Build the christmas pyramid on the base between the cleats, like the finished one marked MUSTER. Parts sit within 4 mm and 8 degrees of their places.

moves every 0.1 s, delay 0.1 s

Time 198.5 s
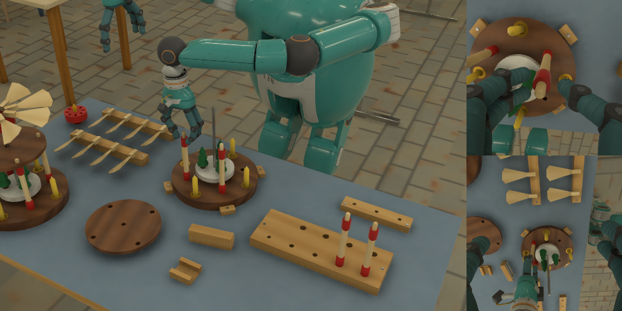C536 R424642577503600498549500587115t500433646i512565646m488565647e418612648 L463692538506600495413508548027t500522645i512478646m488478647e534635535

L516467487500495500500
L527474476500491500500
L535481469501488500500
L538484467501487500500
L539486468501487500500
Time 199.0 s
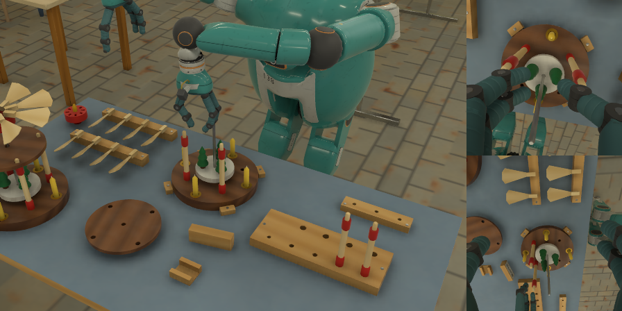C536 R424642577503600498549500587115t500433646i512565646m488565647e418612648 L476677527506600496406507534027t500522645i512478646m488478647e544627527

L538488468500487500500
L539491467500487499500
L540495466501488499500
L540498466501487500500
L539499466500487500500
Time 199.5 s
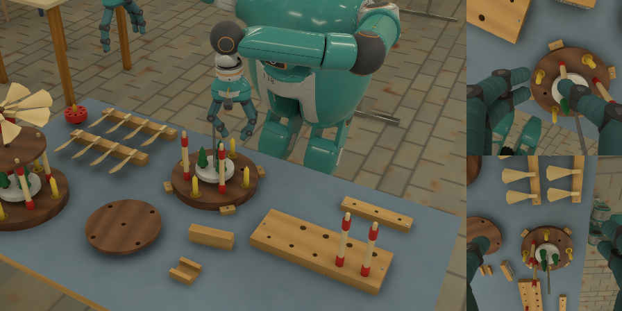C536 R424642577503600498549500587115t500433646i512565646m488565647e418612648 L498672509507600499401507511027t500522645i512478646m488478647e566625515

L539500466500488500500
L540500466500488500500
L540500466500487500500
L540500466500487500500
L540502466500488500500
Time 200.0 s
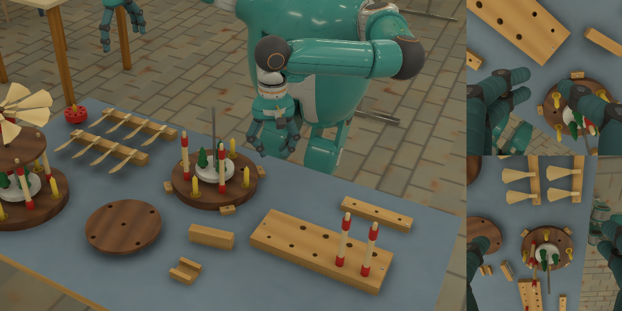C536 R424642577503600498549500587115t500433646i512565646m488565647e418612648 L520672490506600501401506486027t500522645i512478646m488478647e585625511

L539503466500488500500
L539504466500487500500
L540505466500487499500
L539507467500488500500
L538509467500488500500
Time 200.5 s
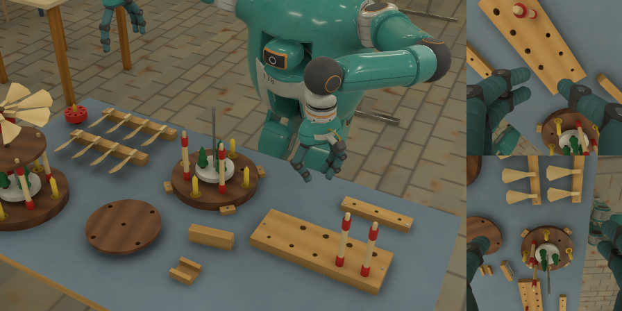C536 R424642577503600498549500587115t500433646i512565646m488565647e418612648 L542674472506600503407506463027t500522645i512478646m488478647e599626510

L533512471499489500500
L524519480499492500500
L515522488500495500500
L506521495
L501514499
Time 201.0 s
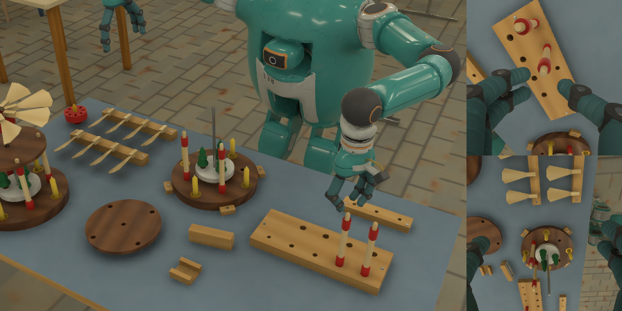C536 R424642577503600498549500587115t500433646i512565646m488565647e418612648 L556683460505600504414506449027t500522645i512478646m488478647e605630511

hold
hold
L499500500
hold
L499505500
L499513501499500499500
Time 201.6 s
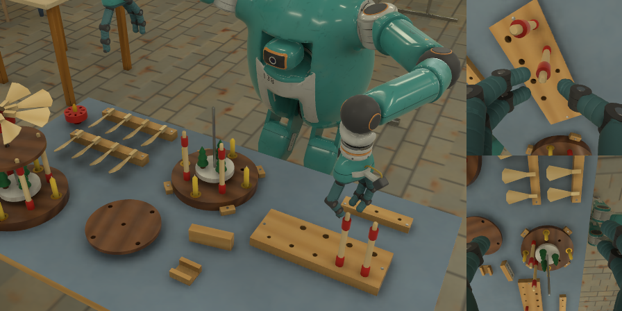C536 R424642577503600498549500587115t500433646i512565646m488565647e418612648 L556686460505600503414506449027t500522645i512478646m488478647e606632510

L499519502
L499521501
L499519500
L500515500
L500509500
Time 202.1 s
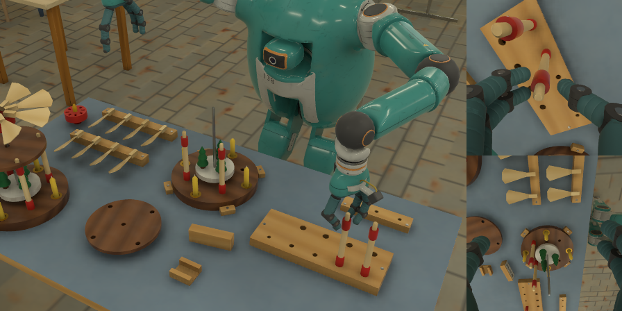C536 R424642577503600498549500587115t500433646i512565646m488565647e418612648 L555696460506600503414506449027t500522645i512478646m488478647e606636510

hold
hold
Lt500497500i500504500m500505500
Lt500490500i500510500
Lm500506499
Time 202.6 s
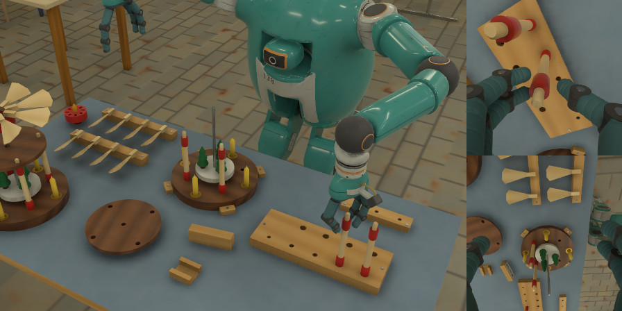C536 R424642577503600498549500587115t500433646i512565646m488565647e418612648 L555697460506600502414506449024t500521645i512480646m488480647e606637510

Lt500496500i500505500m500506500
Lt500498500i500503500m500505500
Lt500496499i500503499m500502499
Lt500486494i500510496m500508496
Lt500479489i500516493m500514493
Lt500483492i500513494m500512495
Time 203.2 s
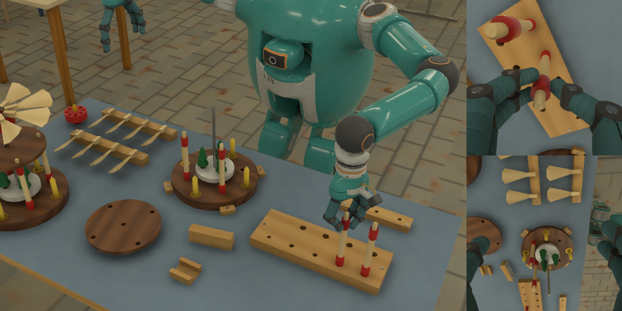C536 R424642577503600498549500587115t500433646i512565646m488565647e418612648 L555697460506600502414506449010t500513645i512487646m488485646e606637510

Lt500489495i500510496m500508497
Lt500489495m500509497
Lt500488495
hold
L500498500
L500489500e499491500
L500478502500501500500
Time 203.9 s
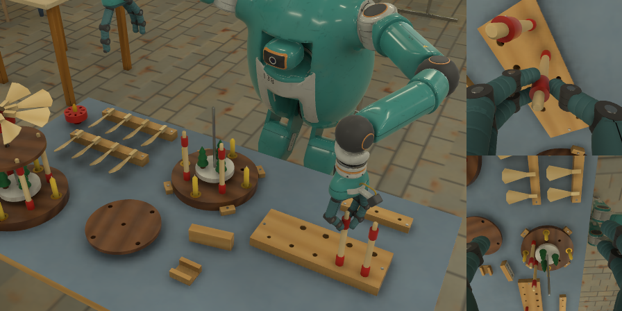C536 R424642577503600498549500587115t500433646i512565646m488565647e418612648 L555697460506600503414506449008t500512644i512488646m488486646e606637510

L497474512500506499500
L493475524500512500500
L490476535500518500500
L488477542500521500500
L487478545500523500500
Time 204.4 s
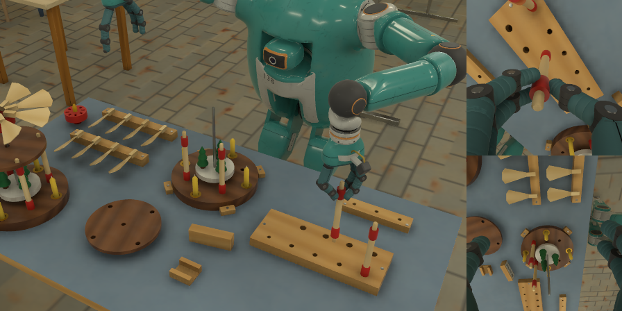C536 R424642577503600498549500587115t500433646i512565646m488565647e418612648 L552683472506600501405506469008t500512644i512488646m488486646e610629512

L486479546501523500500t500486494i500511496m500511496
L485481547501523500500t500484492i500513495m500512495
L483482546501524500500t500483492m500513495
L480486545501524500500t500484492
L476489545501524500500t500487494i500511496m500511496
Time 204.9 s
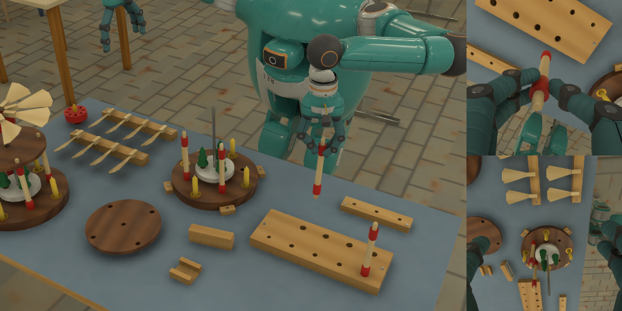C536 R424642577503600498549500587115t500433646i512565646m488565647e418612647 L544672498506600498401506513007t500512644i512488646m488486646e613624513

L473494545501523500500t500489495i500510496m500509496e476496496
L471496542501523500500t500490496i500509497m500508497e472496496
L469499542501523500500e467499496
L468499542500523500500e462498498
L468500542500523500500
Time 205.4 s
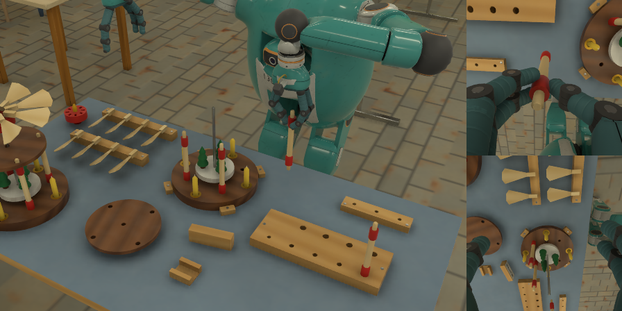C536 R424642577503600498549500587115t500433646i512565646m488565647e418612647 L528670522505600496417507555008t500512645i512488646m488486646e599622511

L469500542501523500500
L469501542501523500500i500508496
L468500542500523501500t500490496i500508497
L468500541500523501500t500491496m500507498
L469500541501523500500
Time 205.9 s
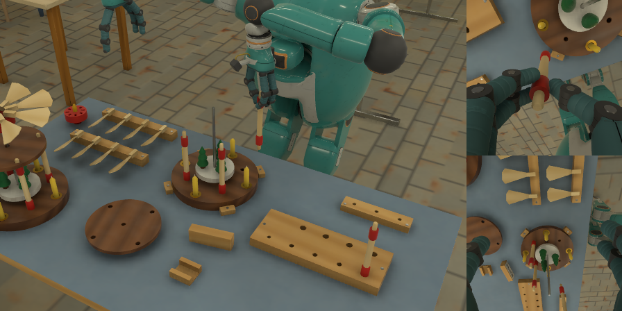C536 R424642577503600498549500587115t500433646i512565646m488565647e418612647 L510670545503600494448507585008t500512645i512488646m488486646e576622513

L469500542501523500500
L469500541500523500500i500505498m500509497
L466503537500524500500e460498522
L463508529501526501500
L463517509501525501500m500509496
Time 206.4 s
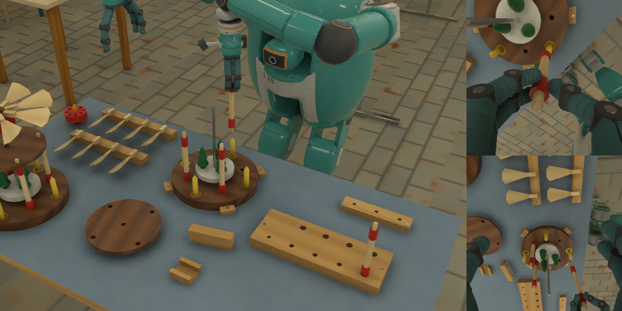C536 R424642577503600498549500587115t500433646i512565646m488565647e418612648 L492671567501600493492507599008t500512645i512489646m488485646e551622523

L466526491500523501500t500489495i500506497m500510496
L475529485500518501500t500488494i500507497m500511495
L485529488500511501500t500487494i500508497m500512495
L493525494500505501500t500489495i500507498m500511496
L498519498t500490496i500505498m500510496
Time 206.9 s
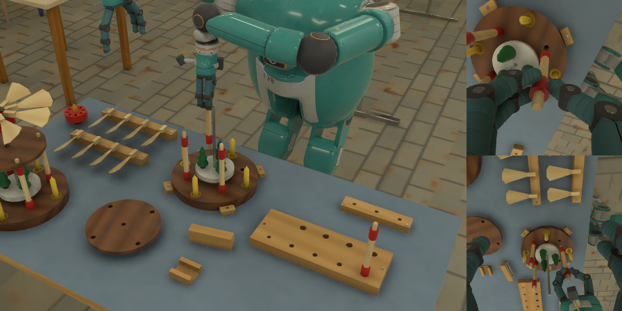C536 R424642577503600498549500587115t500433646i512565646m488565647e418611648 L478685563498600494525506597007t500512644i512489646m488485646e542631528

L500510499i500506498
hold
Lt500490496i500505498
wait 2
Lt500491496m500509497
L499503501
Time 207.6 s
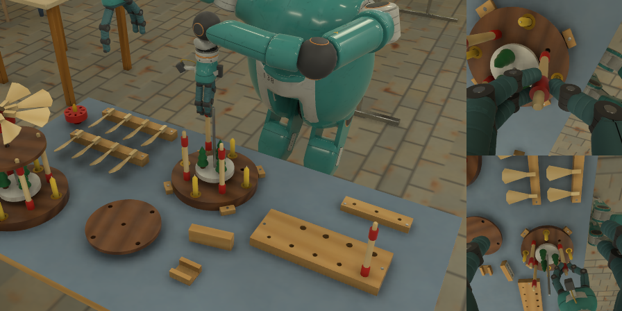C536 R424642577503600498549500587115t500433646i512565646m488565647e418611648 L478689563498600494525506597008t500512645i512489646m488485646e542633528

L498509503
L498512503
L499510501
L500508500
L500508500
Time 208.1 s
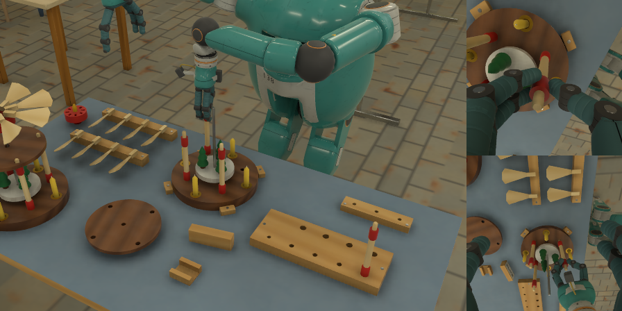C536 R424642577503600498549500587115t500433646i512565646m488565647e418611648 L477693564498600494525506597008t500512645i512489646m488485646e541636528

L500509500
L500509500
L500507500
hold
hold
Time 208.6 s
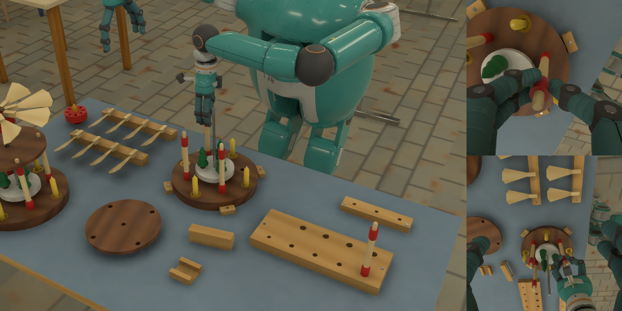C536 R424642577503600498549500587115t500433646i512565646m488565647e418611648 L477697564498600494525506597008t500512645i512489646m488485646e541638528

L500501500500500499500t500493497i500504499m500507497
Lt500498499i500501499m500503499
Lt500501500i500499500m500499500
Lt500502500i500498500m500498500
Lt500503500i500496500m500497500
Lt500504500i500495500m500496500
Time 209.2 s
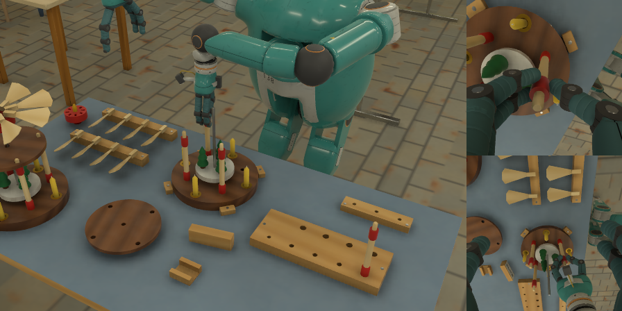C536 R424642577503600498549500587115t500433646i512565646m488565647e418611648 L477697564499600494525506597011t500514645i512488646m488483646e541638528

Lt500508500i500491500m500493500
L500500500m500495500
Li500495501m500499500
Lt500502501m500501500
L500498500
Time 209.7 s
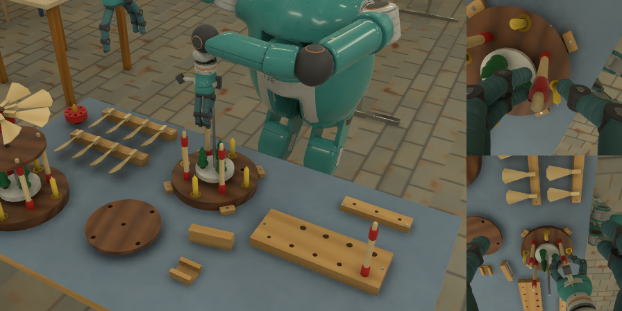C536 R424642577503600498549500587115t500433646i512565646m488565647e418611648 L477697564499600494525506597026t500522645i512479646m488477646e541638528

L500487500
L500474500
L500464500500499500500
L500458499500498500500
L502453497500494500500
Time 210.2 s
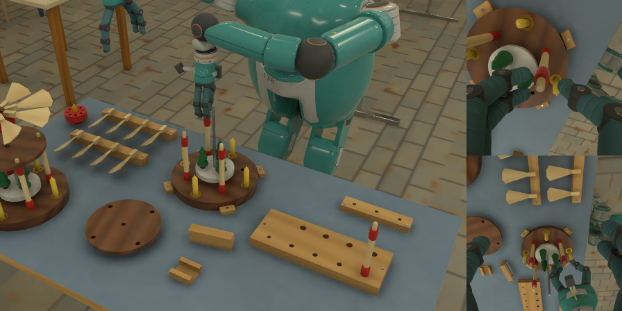C536 R424642577503600498549500587115t500433646i512565646m488565647e418611648 L477687564499600494525506597027t500523646i512478647m488478646e541633529

L506453494500491500500
L516465481500489500500
L526481468500489500500
L532494461501490499500e539487478
L533499460500490499500e543487479
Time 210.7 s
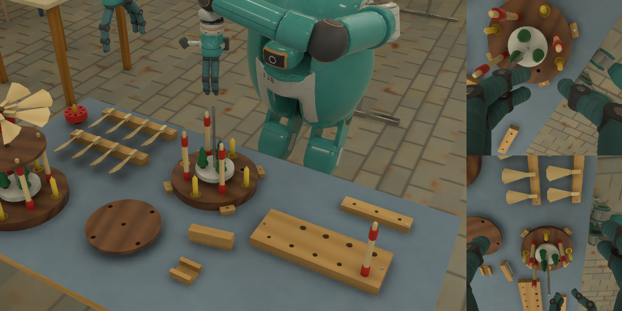C536 R424642577503600498549500587115t500433646i512565646m488565647e418611648 L484667556499600494508506599027t500523646i512478647m488478646e549622525

L533499460500490500500
L533500460500490500500
L534500459500490500500
L534501459500490499500
L534500459500490499500
